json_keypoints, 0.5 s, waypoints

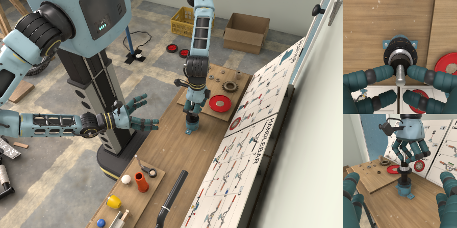R 320 -134 173, 63 76 -17, 77 -64 -1, 112, tips 19 -66 131, 19 66 131, -19 66 131, -19 -66 131. L 460 -15 132, 0 0 -100, 0 100 0, 15, tips 19 16 108, 19 -15 108, -19 -12 106, -19 12 106. Base. Camera 706 -572 905, -33 51 -80, 88 48 -7
{"right": {"points": [244.2, -224.6, 194.3, 269.1, -91.5, 174.0, 370.2, -175.8, 172.9], "thumb": [18.6, -66.0, 131.1], "index": [18.6, 65.9, 131.1], "middle": [-18.6, 65.9, 131.1], "ring": [-18.6, -65.9, 131.1]}, "left": {"points": [459.8, -15.2, 252.0, 459.6, 2.6, 132.1, 459.5, -32.4, 132.0], "thumb": [18.6, 15.9, 108.3], "index": [18.6, -15.2, 108.1], "middle": [-18.6, -11.7, 106.4], "ring": [-18.6, 11.7, 106.2]}, "base": [0.0, 0.0, 0.000]}

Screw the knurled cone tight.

{"right": {"points": [244.2, -224.2, 194.1, 268.8, -91.2, 173.5, 370.3, -175.1, 173.6], "thumb": [18.6, -65.8, 131.2], "index": [18.6, 65.7, 131.2], "middle": [-18.6, 65.7, 131.2], "ring": [-18.6, -65.7, 131.2]}, "left": {"points": [454.6, -26.6, 252.0, 461.2, -19.2, 132.0, 447.9, -34.3, 132.0], "thumb": [18.6, 8.7, 104.7], "index": [18.6, -5.2, 102.7], "middle": [-18.6, -6.2, 103.7], "ring": [-18.6, 7.6, 104.9]}, "base": [0.2, -0.5, -0.001]}
